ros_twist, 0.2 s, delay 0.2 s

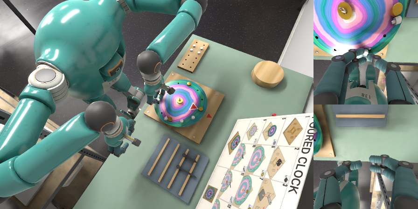R 385 -266 973, 1 1 -100, 0 -100 -1, 15, tips 0 -17 129, 12 15 130, -12 16 130. L 388 -53 918, 1 0 -100, -9 -100 0, 2, tips 0 11 145, 12 -11 147, -12 -5 145. Base. Camera 605 -329 1594, -27 33 -90, 88 46 -10

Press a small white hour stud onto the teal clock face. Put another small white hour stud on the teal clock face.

right_twist: {linear: {x: 0.000, y: 0.000, z: 0.000}, angular: {x: 0.00, y: 0.00, z: 0.00}}
right_gripper: {position: 0.015}
right_thumb: {thumb_x: 0.000, thumb_y: 0.000, thumb_z: 0.000}
right_index: {index_x: 0.000, index_y: 0.000, index_z: 0.000}
right_middle: {middle_x: 0.000, middle_y: 0.000, middle_z: 0.000}
left_twist: {linear: {x: -0.002, y: 0.000, z: -0.017}, angular: {x: 0.00, y: 0.00, z: 0.00}}
left_gripper: {position: 0.001}
left_thumb: {thumb_x: 0.000, thumb_y: 0.000, thumb_z: 0.000}
left_index: {index_x: 0.000, index_y: 0.000, index_z: 0.000}
left_middle: {middle_x: 0.000, middle_y: 0.000, middle_z: 0.000}
cmd_vel: {linear: {x: 0.000, y: 0.000}, angular: {z: 0.00}}
